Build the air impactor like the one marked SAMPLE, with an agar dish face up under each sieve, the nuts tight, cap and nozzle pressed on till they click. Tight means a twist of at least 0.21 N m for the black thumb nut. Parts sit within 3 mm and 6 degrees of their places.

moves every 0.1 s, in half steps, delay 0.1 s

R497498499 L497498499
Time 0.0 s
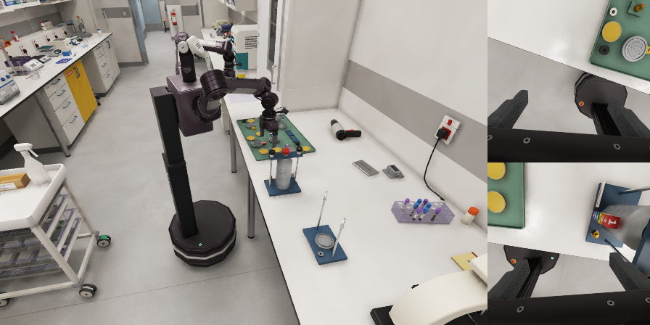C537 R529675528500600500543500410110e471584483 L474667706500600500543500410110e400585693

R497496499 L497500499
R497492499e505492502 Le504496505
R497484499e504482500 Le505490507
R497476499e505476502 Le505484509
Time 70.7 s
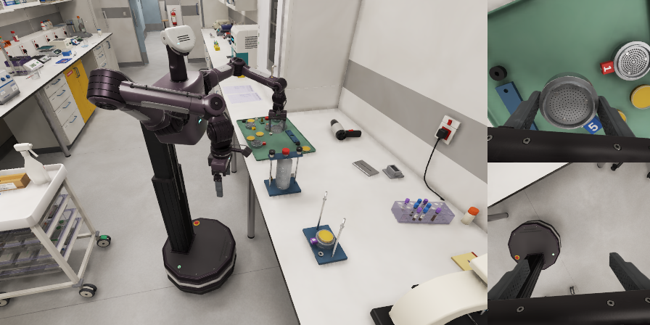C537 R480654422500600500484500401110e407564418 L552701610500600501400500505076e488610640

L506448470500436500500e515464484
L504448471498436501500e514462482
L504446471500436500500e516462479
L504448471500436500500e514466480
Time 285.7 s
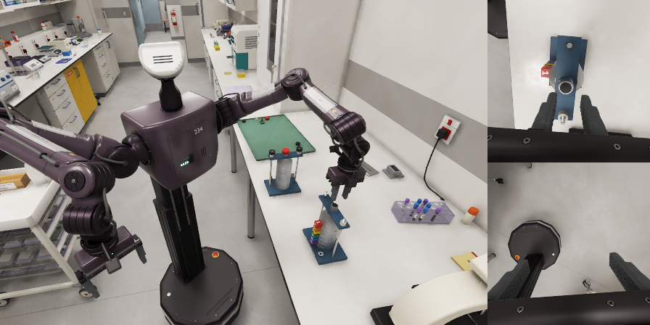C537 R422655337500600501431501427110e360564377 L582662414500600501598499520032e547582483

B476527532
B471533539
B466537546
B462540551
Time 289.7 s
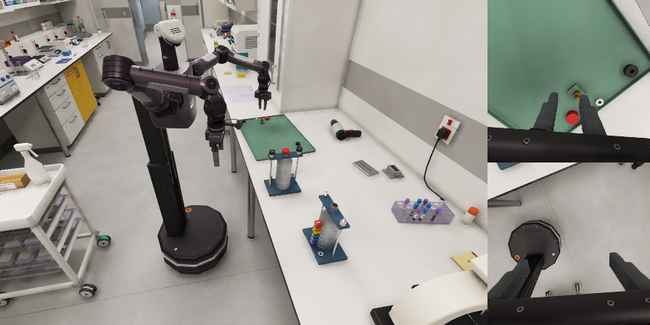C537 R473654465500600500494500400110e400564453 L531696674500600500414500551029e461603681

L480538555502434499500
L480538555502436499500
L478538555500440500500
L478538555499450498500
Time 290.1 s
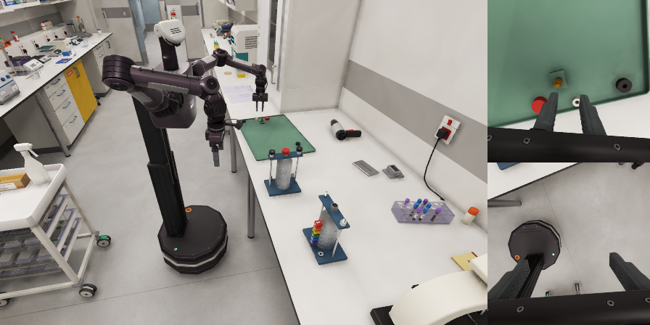C537 R473654465500600500494500400110e400564453 L528705687499600501400499503029e459609684

L480536555499462498500
L484526542502480499500
L490516523502494499500
L495506508
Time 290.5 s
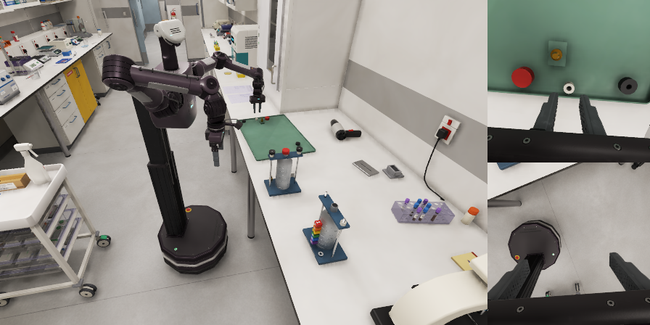C537 R473654466500600500494500400110e400564453 L524713699500600500403500474029e457613685

L496500501500500500500
hold
hold
hold
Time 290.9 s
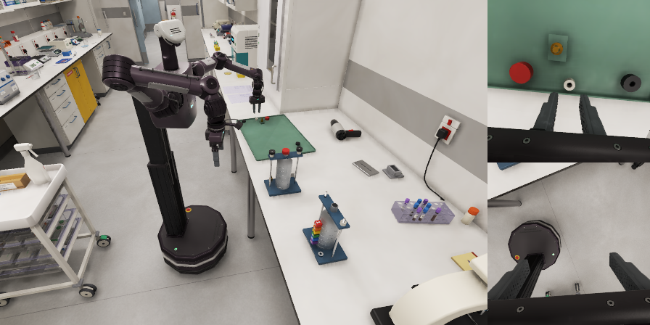C537 R473654465500600500494500400110e400564453 L523714700500600500404500474029e457613685

hold
L499496496
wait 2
L497498497
hold
L497498499
L497502499
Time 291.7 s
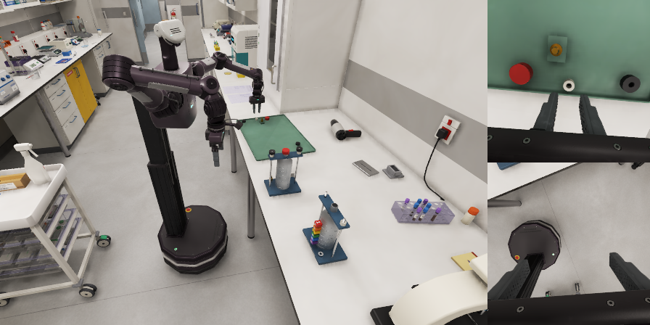C537 R473654465500600500494500400110e400564453 L523714699500600500404500474029e457613685

L499508496
L498522494
L498536494
L498544494
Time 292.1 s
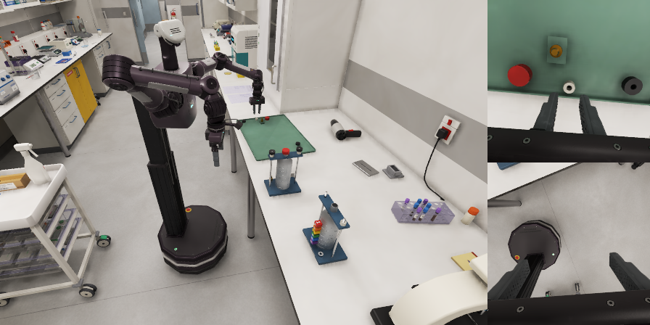C537 R473654465500600500494500400110e400564453 L523717699500600500404500474029e458614684

L499544496
L497534497
L497522499
L497512499
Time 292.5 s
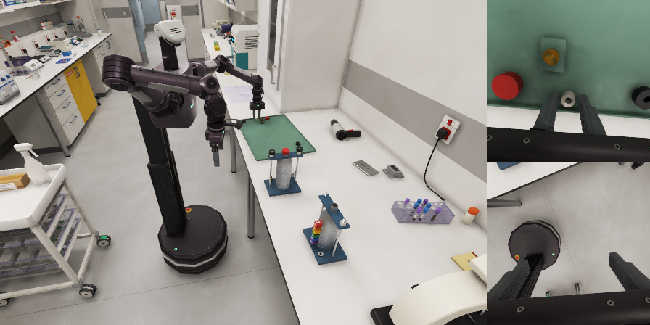C537 R473654465500600500494500400110e400564453 L523727698500600500404500474029e461619682

hold
hold
L497498499500500500486
hold
hold
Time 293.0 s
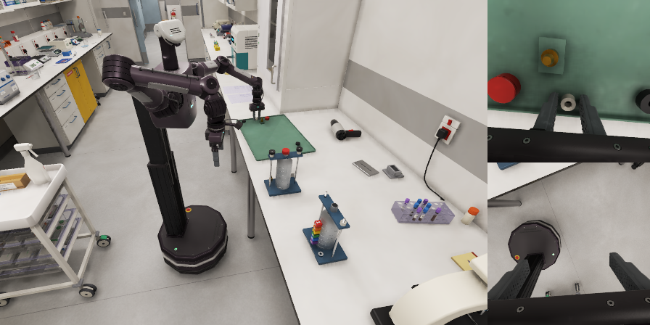C537 R473654465500600500494500400110e400564453 L523728698500600500404500474029e461619682

hold
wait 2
L497496499500500500494
L497488499
L497476499
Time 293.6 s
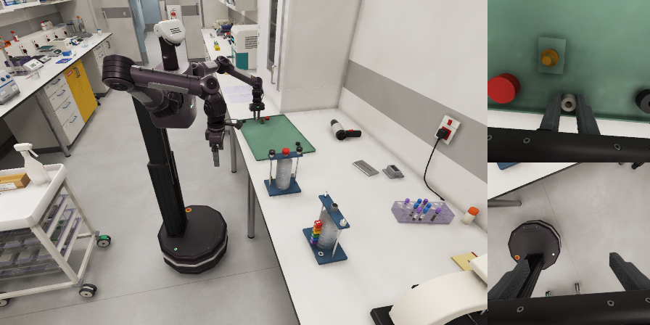C537 R473654465500600500494500400110e400564453 L523728698499600500404499474019e461619682

L499456496
L497438493
L496424478500498500500
L496416461500496500500
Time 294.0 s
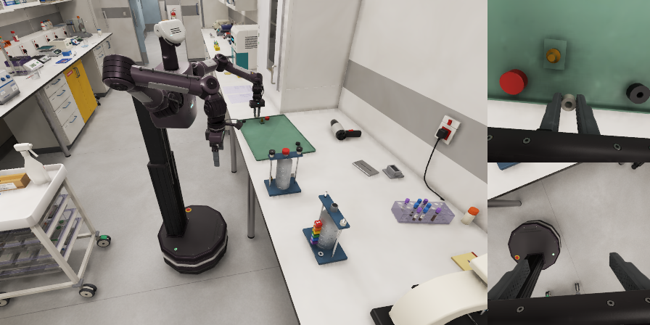C537 R473654465500600500494500400110e400564453 L523717697500600500404500473019e456614685

L494418445
L494422434500496500500
L494426427e496476500
L494426427499496503500
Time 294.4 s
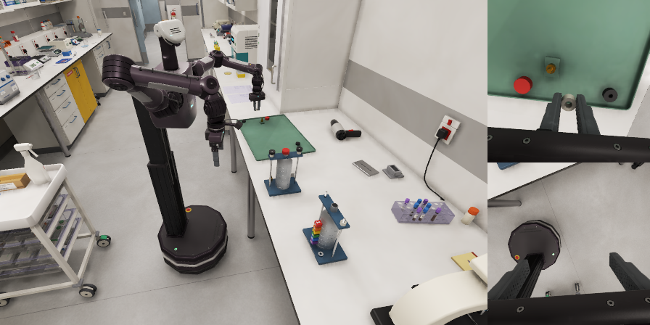C537 R473654465500600500494500400110e400564453 L523699685501600500404501471019e451609688

L494426427499496503500
L496428427500496500500e508466493
L496428427500496500500e515444484
L494428427498496501500e516436479
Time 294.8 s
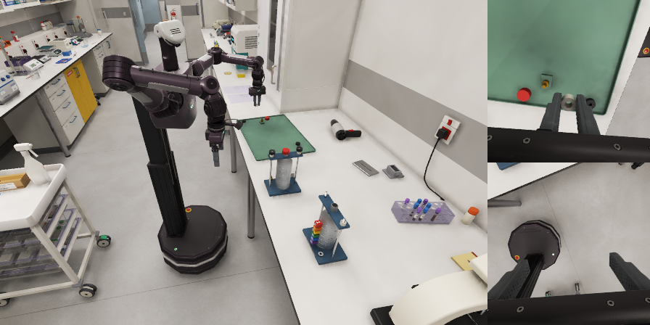C537 R473654465500600500494500400110e400564453 L522686671500600501405500468019e451605687

L492428428498496501500e516436475
L491430433501496502500e515438473
L492438441e515448473
L496450450e512460476
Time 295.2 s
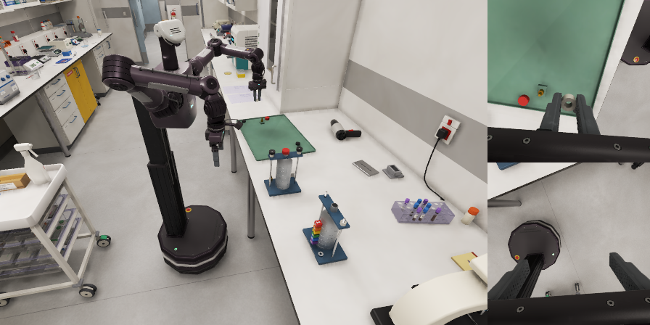C537 R473654465500600500494500400110e400564453 L521670655500600501406500465019e454591683

L498466467e508470482
L497478480e506480487
L496490491e503490492
hold
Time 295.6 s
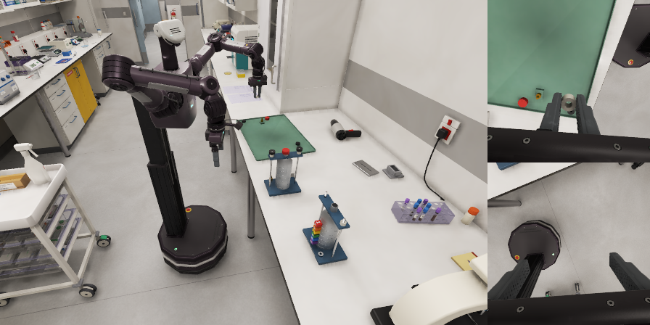C537 R473654465500600500494500400110e400564453 L521662647499600501406500465019e455584679

hold
hold
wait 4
L499500503
hold
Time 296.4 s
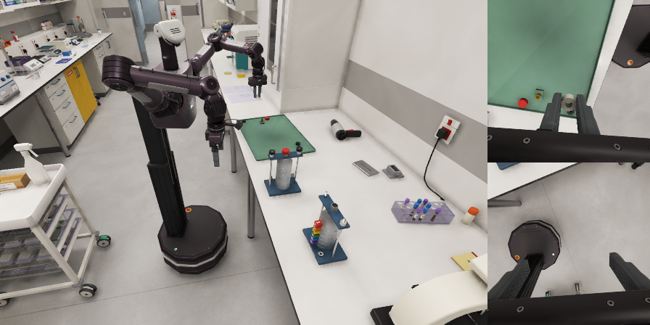C537 R473654465500600500494500400110e400564453 L521662647499600500406500465019e455584679

hold
hold
L496498500 B501499499
B505494493
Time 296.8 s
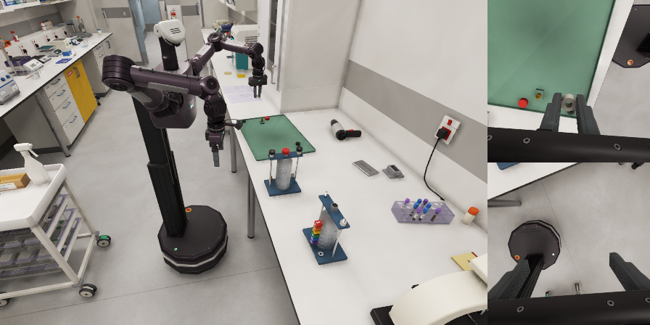C537 R473654465500600500493500400110e400564453 L521662647499600500406500465019e455584678

B510487485
L502498493500498500500 B516479476
B522472468
B527466461
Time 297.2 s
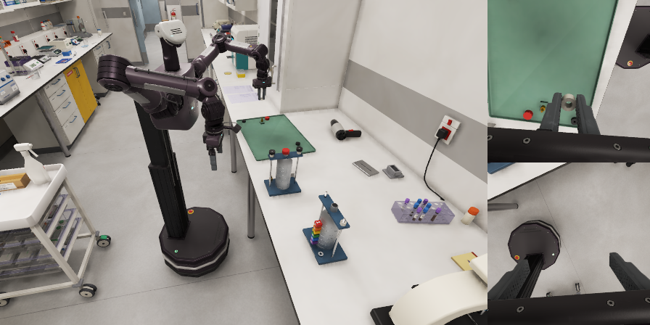C537 R471654452500600500487500401110e399564444 L532662630500600500404500471019e469584665

B530460455
B533455450
B536451445
B538449442
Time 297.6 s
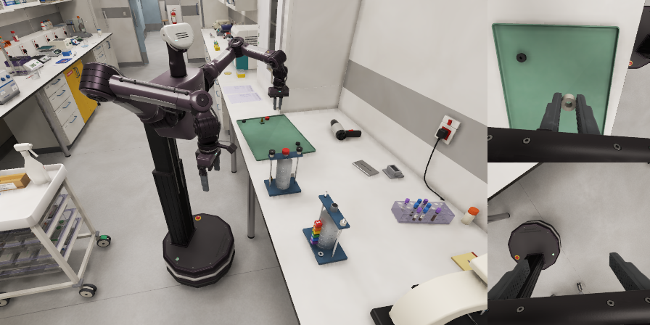C537 R466654421500600500472500404110e393564425 L553662588499600500401499486019e496584633

B539447440
B540445438
B540444437
B539445439
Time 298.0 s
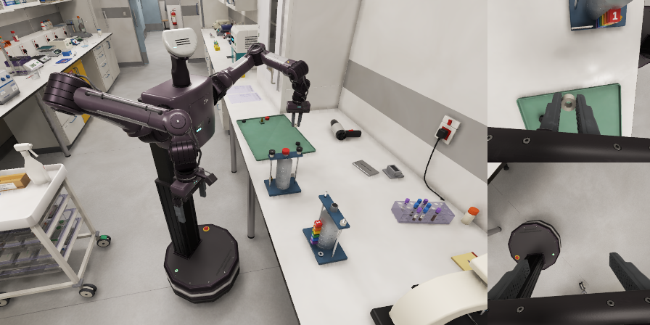C537 R453654385500600500454500411110e381564403 L570662532499600500400499505019e522584587

B538448442
B536451445
B534455449
B530460454
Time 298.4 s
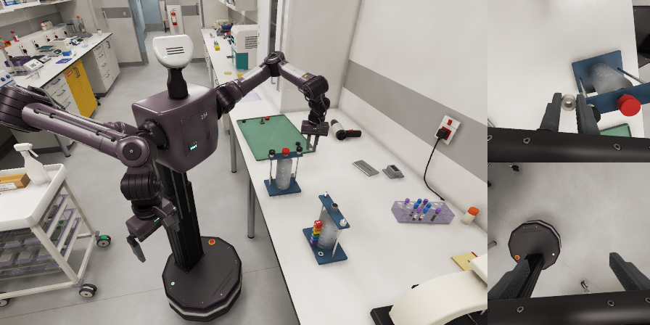C537 R435654354500600501440500420110e367564385 L575662479500600501402500522019e538584543

B526466460
B522472467
B517478475
B512485483
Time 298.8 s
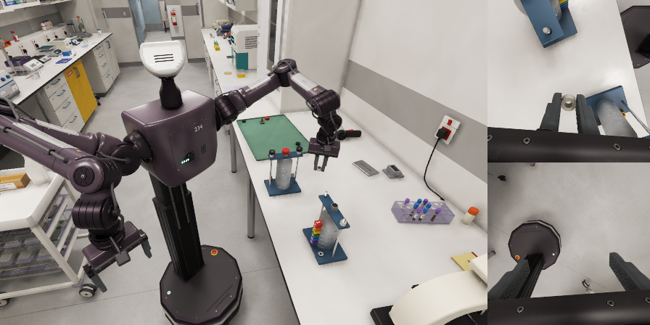C537 R421655337500600501432501427110e358564375 L574662447500600501405500532019e544584515

B506492491
hold
hold
hold
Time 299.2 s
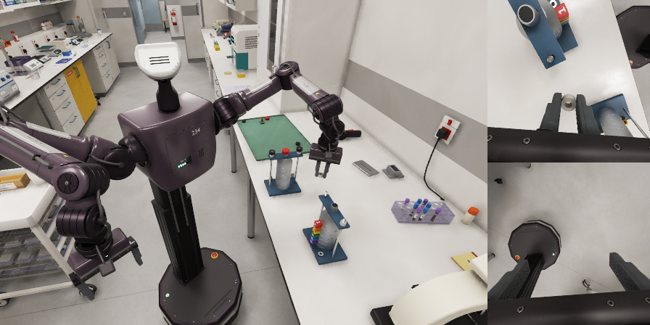C537 R419654336500600500431500428110e356564374 L574662444500600500406500533019e544584511

hold
hold
hold
hold
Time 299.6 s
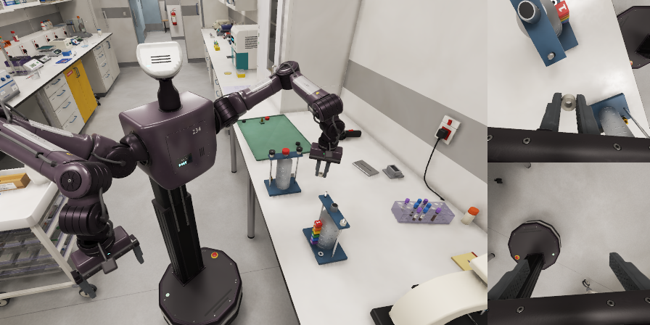C537 R420654336500600500431500428110e356564374 L574662443500600501406500533019e544584510

hold
hold
hold
L503500490
